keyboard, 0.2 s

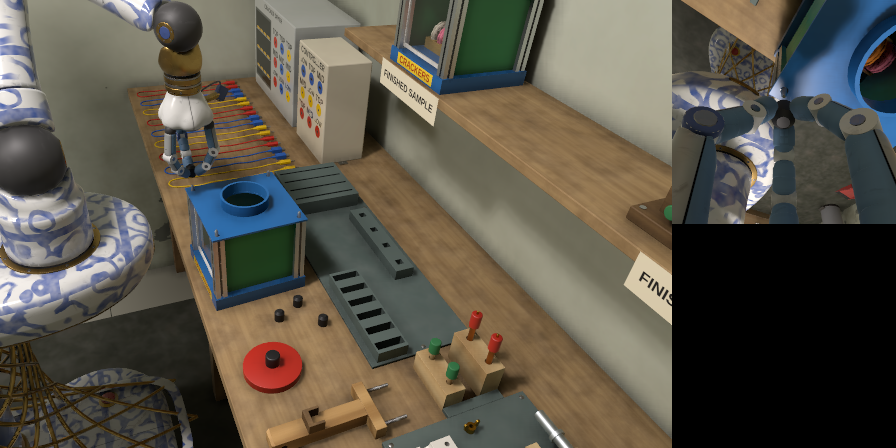R -226 532 882, 0 100 0, 47 0 -88, 12, tips 0 -14 146, 12 7 146, -12 7 146. Base. Camera 737, 4 59 81, 100 -7 0

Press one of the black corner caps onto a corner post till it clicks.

> x12
